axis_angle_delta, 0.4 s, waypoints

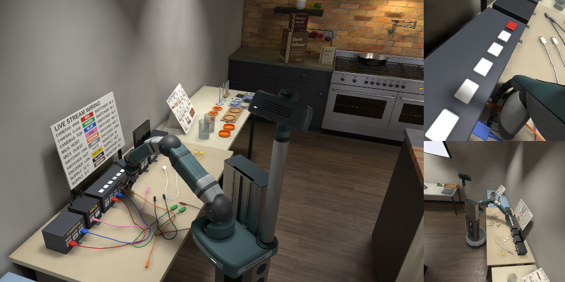R 227 -630 886, 59 6 -81, -70 -46 -54, 0, tips 14 36 105, 20 56 108, 6 46 62. Base. Camera 752 862 2043, -53 -70 -48, -81 58 3

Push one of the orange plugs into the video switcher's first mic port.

position: -0.1 0.1 0.0; rotation: -0.54 0.33 0.77 0.2; gripper: 1.1; thumb: 0.1 -0.8 0.1; index: -0.2 1.0 -0.1; middle: 0.0 -0.1 0.4
base: 0.0 0.0 0.0
